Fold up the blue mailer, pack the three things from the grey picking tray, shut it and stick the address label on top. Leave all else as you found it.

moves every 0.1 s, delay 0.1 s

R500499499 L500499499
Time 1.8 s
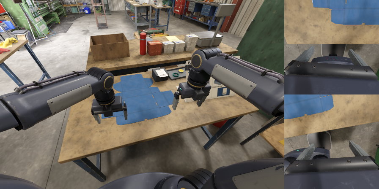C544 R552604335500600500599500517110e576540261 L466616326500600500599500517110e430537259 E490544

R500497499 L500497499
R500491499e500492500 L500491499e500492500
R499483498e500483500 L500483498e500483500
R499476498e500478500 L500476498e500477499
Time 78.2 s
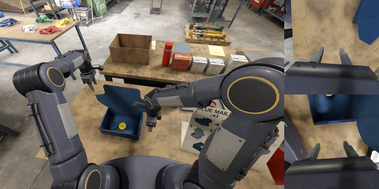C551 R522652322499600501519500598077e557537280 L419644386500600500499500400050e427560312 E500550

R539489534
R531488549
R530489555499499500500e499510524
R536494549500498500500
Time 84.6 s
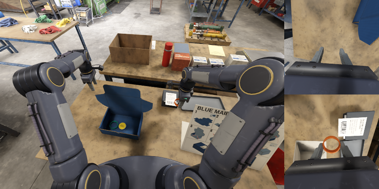C551 R553647352501600500516500599053e564541289 L419644386500600500499500400050e427560312 E500550

R452500459500502500500
R463504451500502500500
R469508445
R472511448
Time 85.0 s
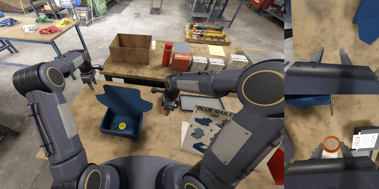C551 R533648335500600500519499598053e561537281 L419644386500600500499500400050e427560312 E500550

R465511462
R454510479
R442509497e458506518
R435508508e450510523
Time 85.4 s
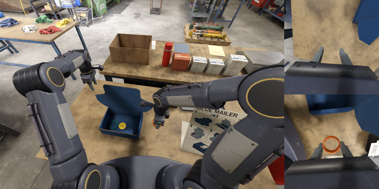C551 R517652322500600500519500598053e550537283 L419644386500600500499500400050e427560312 E500550

R433509514
R437511515
R450521512
R465532508
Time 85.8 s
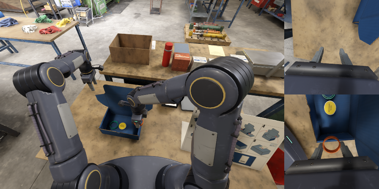C551 R490657328501600499519500598053e530545292 L420644386500600500499500400050e427560312 E500550

R481546504
R493553502
R500549501
R502539500501500501516
